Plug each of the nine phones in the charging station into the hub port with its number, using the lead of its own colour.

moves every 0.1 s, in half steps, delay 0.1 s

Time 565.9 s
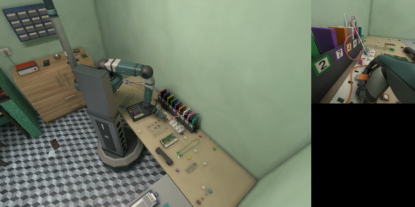C546 R529802498549579536559500419008t515531605i518564608m506545564e487674500

R500500500500500500500t500495500m500499505
Rt501495501m500499507
R500498500t502497501m500500506
R500488500498498502500m500500505
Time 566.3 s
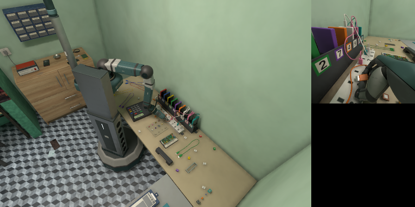C546 R529802498549579536559500419014t516526605i517568608m506544570e487674500

R500480500494494505500t501500501
R502484500487486511500m500500502
R502492500480478520500
R502494500478474522500
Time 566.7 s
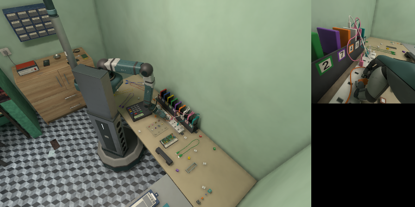C546 R529799498541585533564499424015t517526607i517568608m506544574e486669500

R502494500478472522500
R502496502482476518500
R502498502487484513500
R502498500493490509500
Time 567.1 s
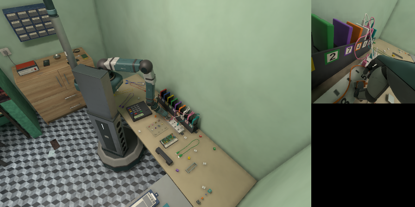C546 R529798497522594526578499437015t517526607i517568608m506544574e486663501

hold
hold
R500500500500500500500
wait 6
R500500498
hold
hold
hold
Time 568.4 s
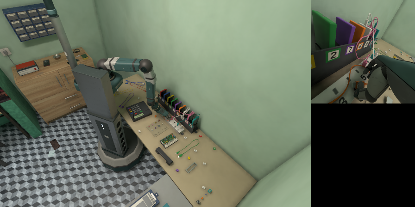C546 R529798497519595525580500439015t517526607i517568608m506544574e486662501

R496500498490488505500
R492498497481476510500
R491498495477470510500
R491498495475468511500
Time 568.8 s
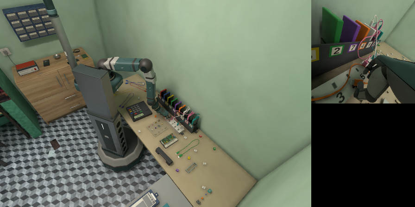C546 R527798496512598518586499449015t517526607i517568608m506544574e485661501

R491498495475466511500
R490498497477468510500
R492498497483474510500
R496498498487482507500
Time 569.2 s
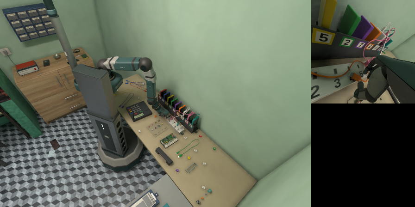C546 R525798495502600502596499472015t517526607i517568608m506544574e485658501

R498500498492488503500
R498500500496494502500
hold
hold
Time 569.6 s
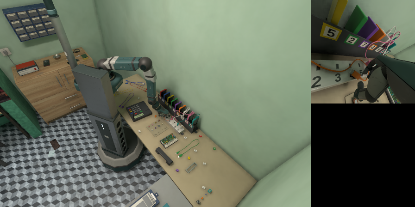C546 R524798494499600497598501479015t517526607i517568608m506544574e485658501

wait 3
Rt500502499i500498499
Rt501510496i502490496m500500498
Rt500504499i500497499m500500501
Rt501510496i502491496m500500499
Rt500499502i499501502m500500501
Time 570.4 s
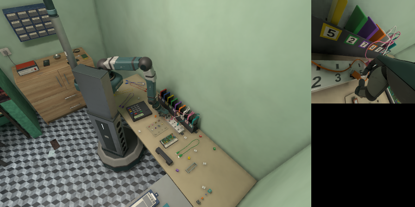C546 R524798494498600497598501479006t517532605i518562606m506543573e485658501

Rt500501500i500496500m500500499
Rt500496503i499503503m500500501
hold
R494494505496496500500
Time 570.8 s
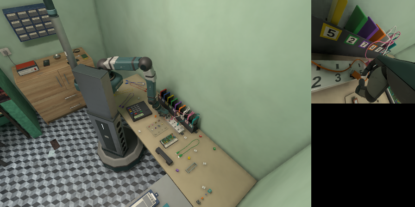C546 R524798494498600497598501479006t518532606i518562607m506543574e485658501

R486484516492486501500
R484488518492484501500
R489506511494490501500
R498520504
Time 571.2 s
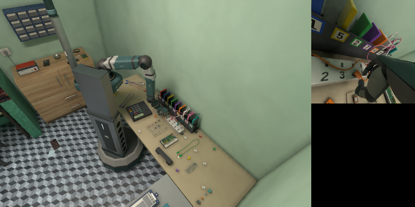C546 R522796497498600492599500488007t518531607i518562608m506543574e485655503

R508518501
R512514501
R512512501
R508510501
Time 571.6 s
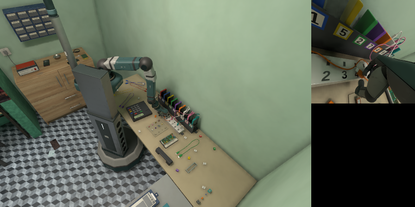C546 R523800497499600491599500488007t518531607i518562608m506543574e486659503

hold
hold
R500504500i500502502
Ri499503502
R504504500
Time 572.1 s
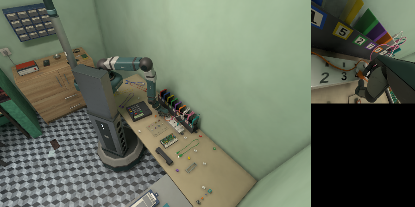C546 R524800497499600491599500488006t518531607i518561607m506543574e486660503

R512506499500498502500
R514508499i499504503
R510512499
R504512500i499505504
